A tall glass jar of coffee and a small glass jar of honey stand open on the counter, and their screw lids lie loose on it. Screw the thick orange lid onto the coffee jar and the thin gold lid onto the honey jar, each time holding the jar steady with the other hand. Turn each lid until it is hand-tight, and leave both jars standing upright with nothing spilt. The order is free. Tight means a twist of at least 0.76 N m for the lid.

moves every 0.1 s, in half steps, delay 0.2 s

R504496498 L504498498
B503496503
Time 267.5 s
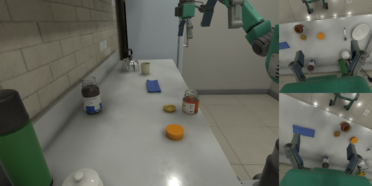C525 R551521442500600500505500400116e616466497 L546507351500600500505500400116e626452321

B511486510
B519475517
B522471519
R494504517 B518477516
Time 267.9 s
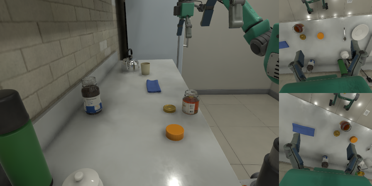C525 R546520442500600501507501400116e608466501 L543507350500600501507501400116e623452325

B509489508
hold
hold
hold
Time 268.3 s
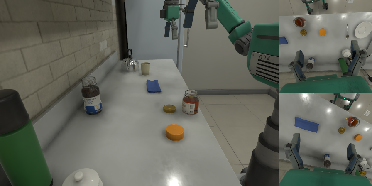C525 R537522450501600499510499401116e600466506 L537507358501600499510499401116e620452330

hold
hold
hold
hold
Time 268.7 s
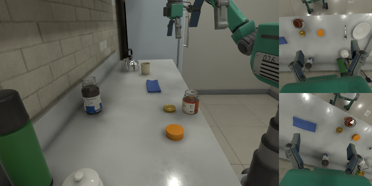C525 R538521444500600501510501401116e600465504 L538507352500600501510501401116e620452328

hold
hold
R501510487500484500472 L503498495500500500484
R498522476502468501500
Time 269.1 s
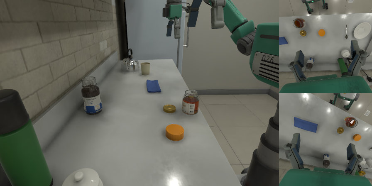C525 R538521447500600500510500401116e600466506 L538507355500600500510500401116e620452330

R496538467502450501500
R495548462500436500500
R493552461500430500500e451536492
R493554461500428500500
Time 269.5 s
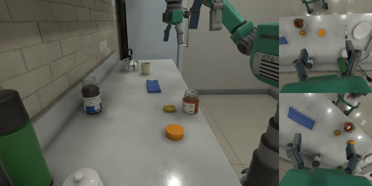C525 R537529441500600500545500410092e594469503 L538507354500600500510500401100e620452330

R495554462500426500500
R496554460498426499500
R494554459500428500500e454540484
R494554459499426502500
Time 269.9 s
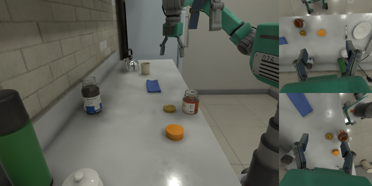C525 R535542433501600501585500447088e585476500 L538507355500600500510500401100e620452330

R494554459499426502500
R494554459500426500500
R494552459498426499500e459544475
R493554461498428499500e461548476
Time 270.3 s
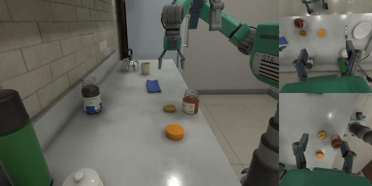C525 R533554424500600501600500501088e576484495 L538507355500600500510500401100e620452330

R493554461499428502500e463546473
R494554459499426502500e465544469
R495550462499430502500e469542470
R496546465500438500500e474540470
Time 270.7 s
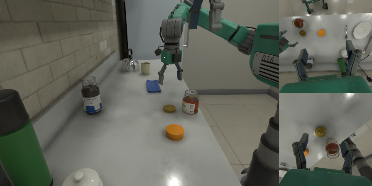C525 R532567415500600500584500554088e568493489 L538507355500600500510500401100e620452330

R498532473500452500500e480532476
R500522481499466502500
R501508491499484502500
hold
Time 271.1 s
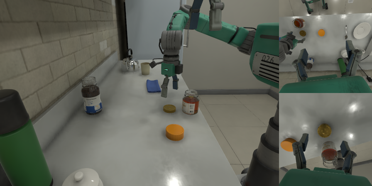C525 R530575410500600500559500581088e564499485 L538507355500600500510500401100e620452330

R503496499500500500500
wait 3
R503496499 L504496498
R503494499
L504496498
hold
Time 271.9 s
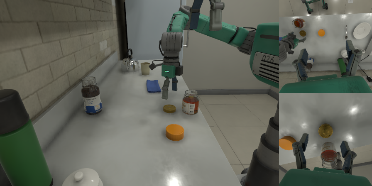C525 R530576409500600500557500582088e564500484 L538507354500600500510500401100e620452330

hold
R503520499
R503546499
R503564499
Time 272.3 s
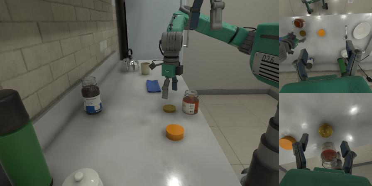C525 R530577409500600500557500582088e563500484 L538507354500600500510500401100e620452330

R502566497e484542492
R504556498
R503540499
R503520499 L505496499
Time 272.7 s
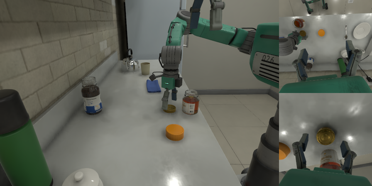C525 R531591409500600500557499582088e561507483 L538507354500600500510500401100e620452330

hold
hold
hold
R502496501500500500460
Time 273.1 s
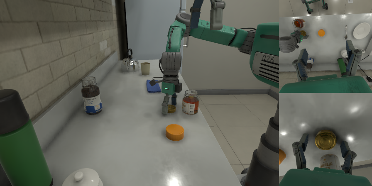C525 R531594409500600500557500582088e560508482 L538507354500600500510500401100e621452330

R503496499500500500460
R503496499500500500460
hold
R501498498500500500460
R501498498500500500490
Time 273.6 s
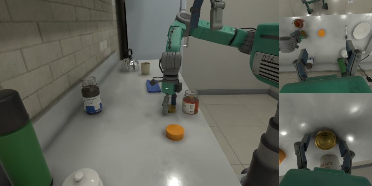C525 R531594409500600500557500582059e560508483 L538507354500600500510500401100e621452330

R503494499500500500490 L504500500502498501500
R503474499500500500490 L509514508510488503500
R504450500499498502500 L516530517519476507500
R512424503502494501500e514470515 L525546524529460510500
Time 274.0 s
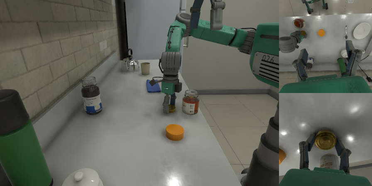C525 R531593410501600500557500582058e561507483 L538507355500600501512501401100e622451329

R521408508502488501500 L531558530539448509500
R526400511500484500500 L532566536545444506500
R531400514501478498500 L532568536547442503500
R542412523501468498500e525470536 L531570538548444498500
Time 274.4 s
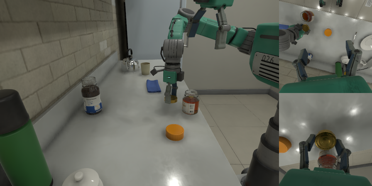C525 R533577411499600500552501586058e565498488 L543519361490597523542525413100e630448324

R559424531501458498500e527480549 L531568538551446493500
R571442538501450498500e528486554 L531568538553450490500
R577456542501444498500e529492557 L531568538555452486500
R574472540501446498500e526500553 L529564534554458484500
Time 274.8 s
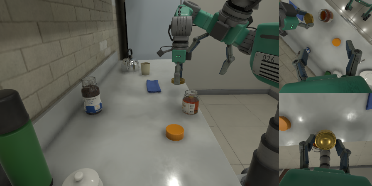C525 R544559417499600500527500596058e572492498 L550535370476584550572549452100e630448312

R565484535501452498500 L528560531550464483500
R550490526501462498500 L524556526545470483500
R535492516501476498500 L520550521543476484500
R524494510501484498500 L517544518542480485500e419686383
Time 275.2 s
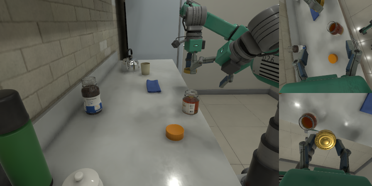C525 R558553426499600500490500599058e578492508 L556549378467564569587550496100e612468281

R519496507500488500500 L516544517540480484500e440684414
R511496505500494500500 L516548517543482484500e456686438
L514550515543486484500e473682451
L512552514543488484500e489680468
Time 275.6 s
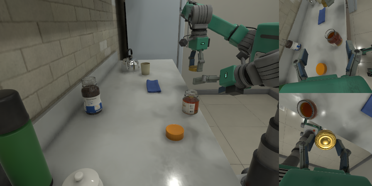C525 R563553428500600500478500598058e579492511 L559560382462546580591535523100e598507262

Re497504498 L512556512540488484500e506674478
L510560511540490484500e523672486
L508554507536494487500e536652491
L505544503530496490500
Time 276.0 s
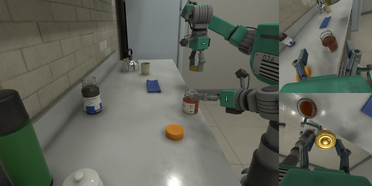C525 R563553428500600500478500598058e579492511 L561572385458526587591514540100e599544256

L503530502520498494500
L503514499
hold
hold
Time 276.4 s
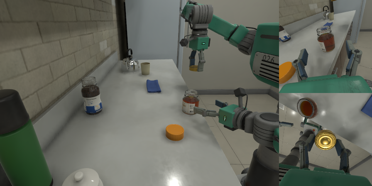C525 R563553428500600500478500598058e579492511 L562581385457512589590500544100e606563256

hold
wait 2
L502496504
hold
L501498503
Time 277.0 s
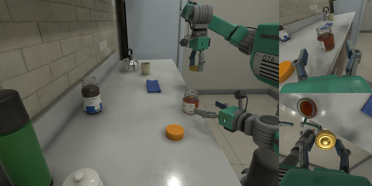C525 R563553428500600500478500598058e579492511 L562581385457512589590500544100e606563256

hold
hold
L495500516
L485504536498500499500
L478508552
